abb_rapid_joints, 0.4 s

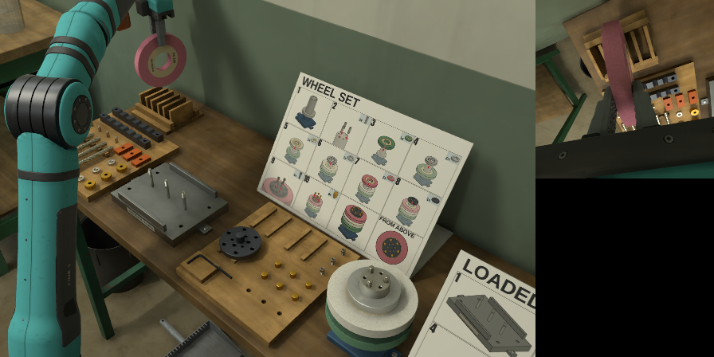R joints -16 23 58 1 97 -139, 849 229 1063, 1 3 -100, -42 -91 -3, 20. Base. Camera -211 -608 1644, 70 34 -62, 44 -90 0
MoveAbsJ [-15.9,23.2,58.5,1.3,97.0,-139.2], vmax, fine, tool0;
g_MoveTo 19.9;
Set_base [0.0,0.0,0.0];

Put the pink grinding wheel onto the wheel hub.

MoveAbsJ [-12.6,16.1,65.5,3.0,91.2,-113.4], vmax, fine, tool0;
g_MoveTo 0.0;
Set_base [0.1,0.2,0.0];
